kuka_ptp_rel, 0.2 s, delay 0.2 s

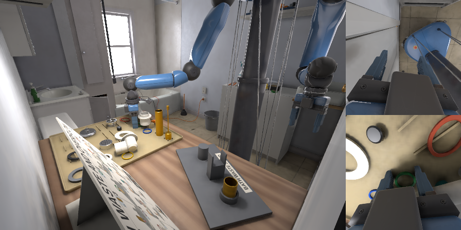R joints 61 17 70 0 -87 -2, 301 -615 867, 0 0 -100, -86 -52 0, 50. L joints -15 -22 130 0 -101 -25, 308 154 971, 11 -3 -99, -64 -77 -5, 70. Torso joints 816. Base. Camera 1018 -164 1268, -88 -28 -39, -30 95 -1

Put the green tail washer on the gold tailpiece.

R: PTP_REL {A1 -0.02, A2 0.54, A3 -0.18, A4 0.01, A5 -0.37, A6 0.01}
R: GRIP(36.6)
